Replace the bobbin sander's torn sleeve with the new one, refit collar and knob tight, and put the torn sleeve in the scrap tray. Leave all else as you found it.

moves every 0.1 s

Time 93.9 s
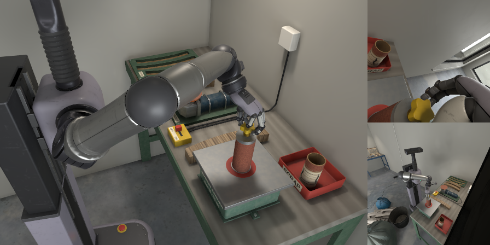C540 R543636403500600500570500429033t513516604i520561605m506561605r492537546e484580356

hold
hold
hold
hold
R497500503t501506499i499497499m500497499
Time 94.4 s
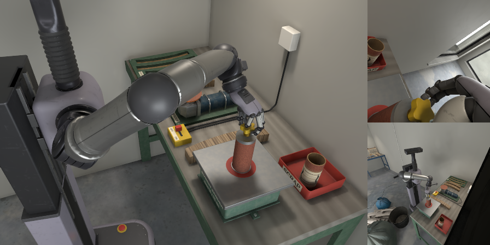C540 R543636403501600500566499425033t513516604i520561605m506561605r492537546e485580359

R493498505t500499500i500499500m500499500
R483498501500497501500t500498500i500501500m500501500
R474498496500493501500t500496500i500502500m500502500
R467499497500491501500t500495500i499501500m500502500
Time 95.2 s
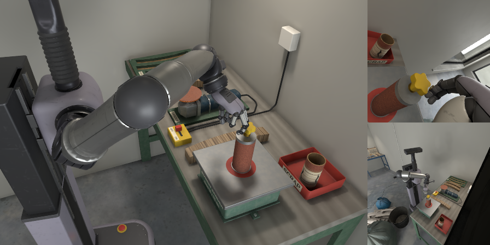C540 R531635405500600500576500435045t513511604i516569605m506568605r492535550e480578354

R512500534500488500500i502493500r500499504
R523501528500488500500i503499500r500499504
R529503517500488501500i503502500r500499503
R529504501501489501500i501503500m501507501
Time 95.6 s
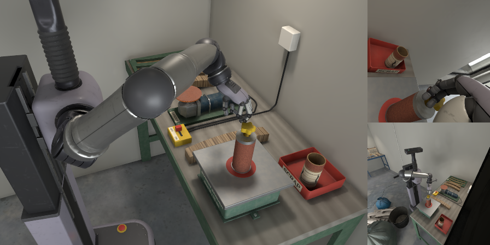C540 R537634414501600499584499445040t513511604i520565605m505561604r492534555e483578359

R524504488501489501500m501509501
R513503475501490501500m500511501
R502501466500490500500i500501500m500509501
R490500463500490500500m499507501
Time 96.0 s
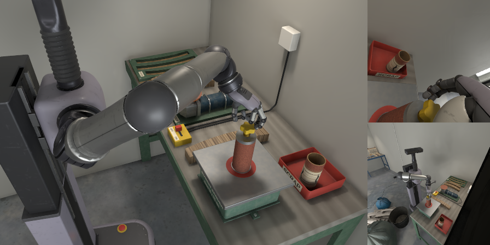C540 R542636407500600500590500456047t513511604i520567605m507573605r492534555e483581353

R480499466500490500500m498501501e483512456
R475499477500490500500m499498500
R472499488500490500500m499495500
R474499503500489500500i499493500
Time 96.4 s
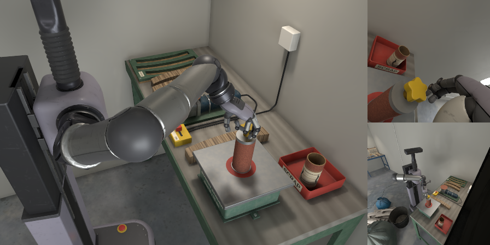C540 R535636399500600500594500466049t513510604i520573605m505570606r492534555e477584340

R478499517500489500500i499492500
R487500528499489500500i500491500m500498500
R497500536500489500500i501492500
R510501536499489500500i502498500
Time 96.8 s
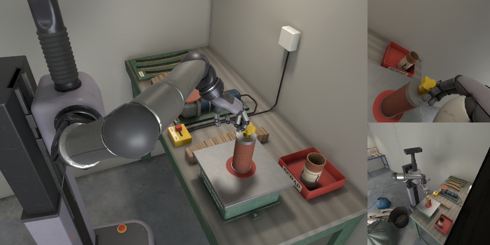C540 R530635406501600500597499476040t513510604i518563605m503563605r492534555e477583341

R519502528500488501500i502502500
R526503514500488501500i502504500m501507501
R527504500500489501500i501504500m502510501
R523504484500490501500m501512502
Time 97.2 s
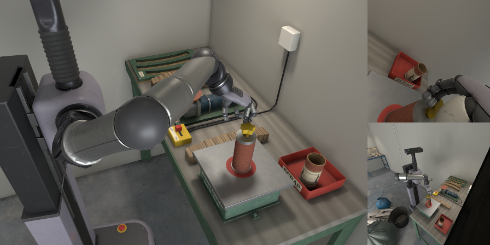C540 R537635411500600499599500489042t513511604i520566605m506564604r492534555e481584345

R517502471500490501500m501511502
R507500463500490500500m500508501
R497500461501490500500m499502500
R487499468500490500500m499498500
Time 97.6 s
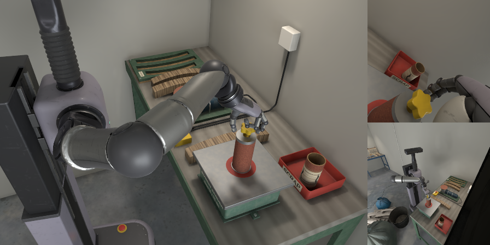C540 R540636400500600500600500501050t513511604i521572605m506573606r492534555e478589336

R480500478500490500500m499495500
R475499492500489500500i499494500
R474500506500489500500i499492500
R478499520500489500500i500491500
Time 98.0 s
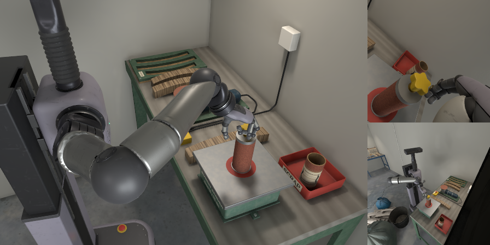C540 R533636395500600500599500512046t513510604i517569605m506569606r492534555e472594328

R484499532499489500500i501492500
R494500537499489500500i503498500
R505502535499489501500i502502501m501501500
R517504525500489501500i501504500m501507501
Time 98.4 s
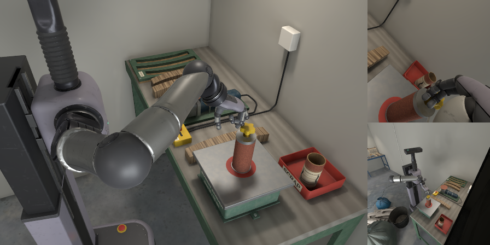C540 R531635406501600499597499523039t513510604i520564605m505560604r492534555e474591332

R525504512500489501500m501510501
R527504495500489501500i500503500m501511502
R527502481500489501500m500510502
R521501470500490501500m499507501
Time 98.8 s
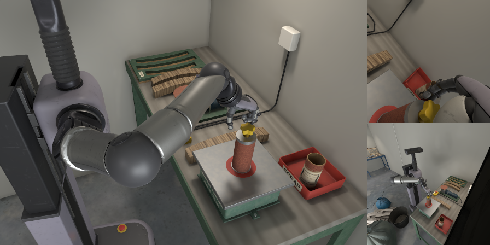C540 R539636405500600499593500536047t513511604i520567605m507573606r492534555e477593333

R514501464500490501500
R503500466500490500500m499498500
R492500471500490500500m500496500
R482499482500490500500i499493500m500495500
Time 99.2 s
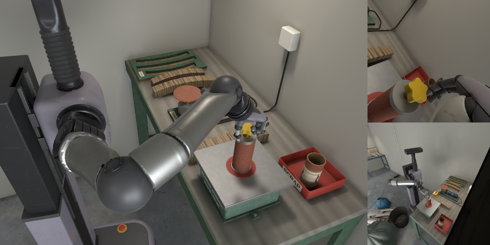C540 R541636394500600500589500546049t513510604i520573605m506571606r492534555e474599326

R475499494500490500500i500492500
R472499509500489500500i500491500
R472499523500489500500i501492500
R475500537i502498500
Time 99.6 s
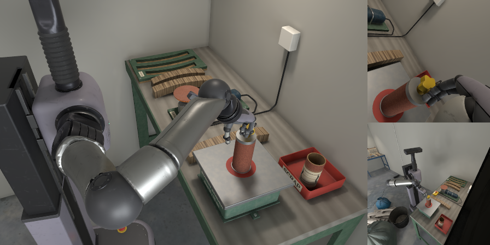C540 R533636395501600501584499555041t513510604i519563605m504564605r492534555e470602322

R483501545i502502500
R502503543499497501500i501504500m501507501
R522504532i501504500m502509501
R537501507m501503500
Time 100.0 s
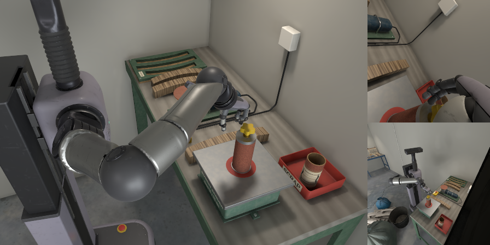C540 R534636408500600500582500558044t513511604i520566605m505569605r492534555e475596329

R538500488i500502500m501500500
R528500483m500499500
Rm499499500
hold
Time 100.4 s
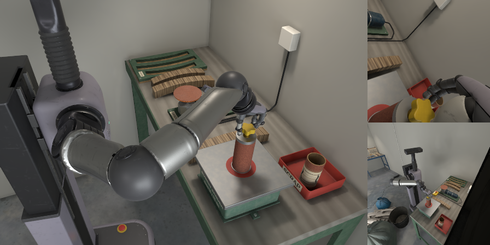C540 R543637403500600500582500558045t513511604i520568605m505568605r492534555e478597331

R500499501
hold
hold
Rt500509500i500492500m500492500
Rt500504500i500498500m500497500
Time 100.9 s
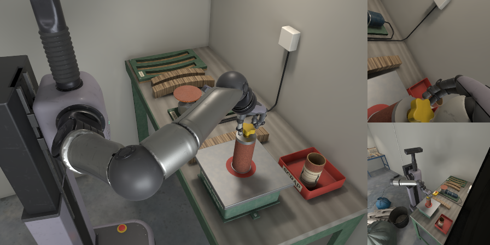C540 R543637403500600500582500558038t513514604i520564605m505565605r492534555e478597331

Rt501516497i499493499m500493498r500500498
Rt500499500i500495500m500495500r499500500
Ri500496500r500500501
Rt500510499i500496500m500496500r500500501
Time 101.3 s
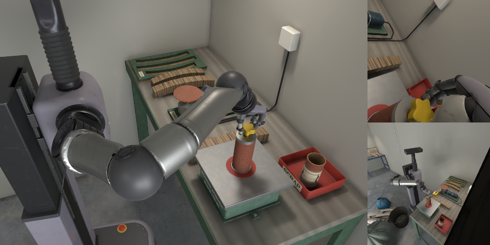C540 R543637403500600500582500558035t513514604i520561605m505561605r491534555e478597330

Rt502527493i499491498m500491497r500500498
Rt504539485i498485496m500486494
R499500501500504500500i498484495m500485493
R500499501500512500500t503537484i498481494m499481492r500500498
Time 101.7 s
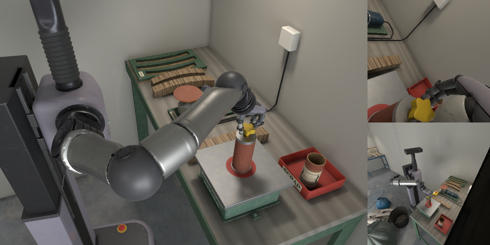C540 R543637403500600500583500556031t514518604i520561605m505561605r491534553e478597330

R500499501500525500500r500500498
R500499501499540500500r500500498e502482515
R501499501500548500500t503535486i498482495m500482494r500500498
R501499500500546499500t503532487i498484495m500484494r500500498
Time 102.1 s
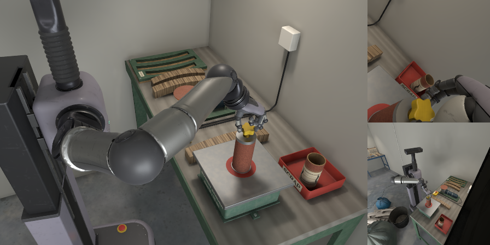C540 R543637403499600500598501517030t513518604i520560605m504561605r491534551e479592334

R501499500500540499500t503530489i498485496m501485495r500501498
R500499500500536499500t503528490i498486496m500486495r500501498
R500499500500535500500t503526492i498488497m500487496r500501498
R500499500500534500500t503525492r500501498
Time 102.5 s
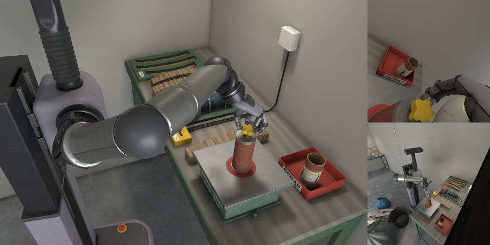C540 R543637403500600500597500476031t512517604i520560605m505561605r491535548e480586343

R500499500500534500500i498489497m500488496
R500499500500534500500t504525493r500501499
R499499499500534500500t505526492i498488497m499487496
R499499499500534500500t506528491m499486495
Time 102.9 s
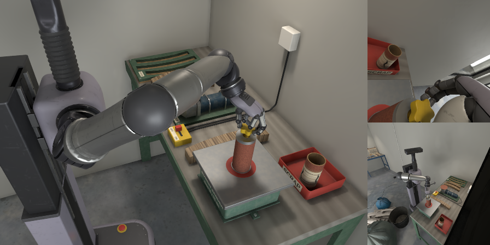C540 R543637403500600500581500441031t511517604i520560605m506561605r491536547e483582352

R499499499499534500500i498488497
R498499499499534500500t507532489i498486496m499485494
R498499499499534500500t508532488m499484494
R498499499500534500500t510532488
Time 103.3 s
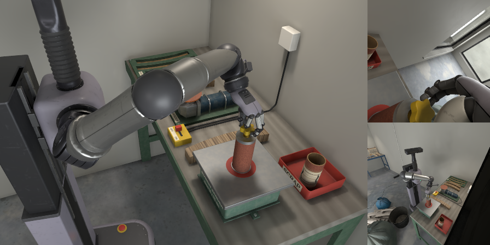C540 R543637403500600500554500416031t509517604i521559605m506562605r491536547e486580362

R498499499500531500500t510532489
R497499499500524500500
R497499499500518500500t513530489
R497499499500514500500t514529490i497489497m498485494
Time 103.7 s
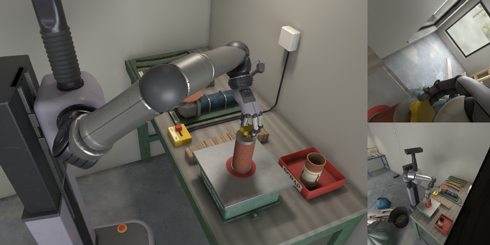C540 R543637403500600500530500405030t507517604i522558605m507562605r491536547e488581368

R497499499500513500500t514528491m498486495e500498511
R497499499500512500500t514527491i496490497
R497499500500512500500t515527492e498496513
R497499499500512500500t516526492
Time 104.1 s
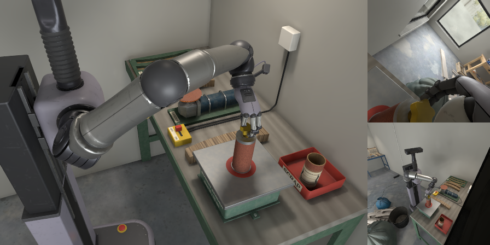C540 R543637403501600499518499402031t508517604i521559605m506562605r491536547e488580371

R497499499500513501500e498497514
R496499499500513501500
R496499500500513500500t516528491e499498514
R496499500500513500500e499499512
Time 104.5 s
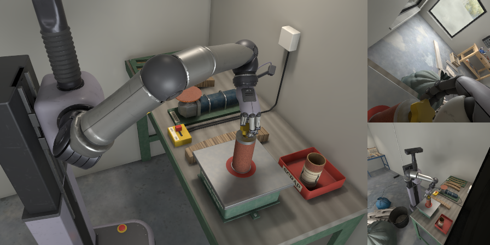C540 R543637403500600499505499400031t510517604i520559605m506562605r491536547e488579375

R496499500501513500500t516529490i497489497m498485495e499499513
R496499500501513501500e500500512
R496499500500513501500e500501511
R496499500500513500500t515530489i497488497m499484494
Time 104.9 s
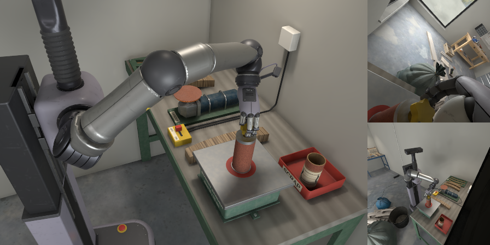C540 R543637403500600500493500400031t511517604i521559605m505562605r491536547e487579379

R496499500500513500500
R496499500500514500500
R499499500500517500500t514532488i497485496m499487495
R500499500500524500500
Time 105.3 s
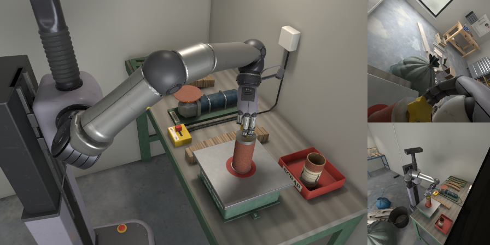C540 R542637403500600499478499403031t511517604i520560605m505560604r491536547e488580381

R500499500501528500500
R500499500501529500500t516531488
R500499500501524500500t517530489m500488496
R499499500500516500500
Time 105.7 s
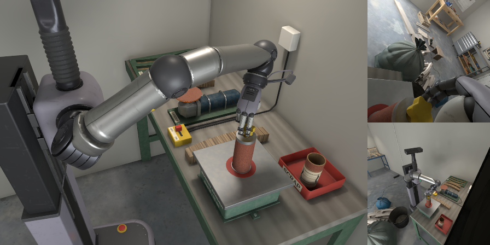C540 R542637403500600500452500412030t506518604i521561605m504560605r491536547e491584384

Rt519528490i497486496
Rt518527491m500491497
Rt516525492m500493498
Rt515524492i498486496m500494498
R501500499500500500500t515523493
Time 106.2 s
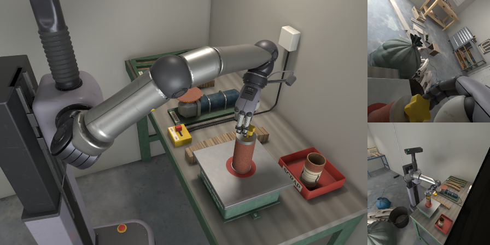C540 R541637404500600499448499415028t509518604i519561605m504557604r491536547e492585385

hold
hold
hold
R500500500500500500500
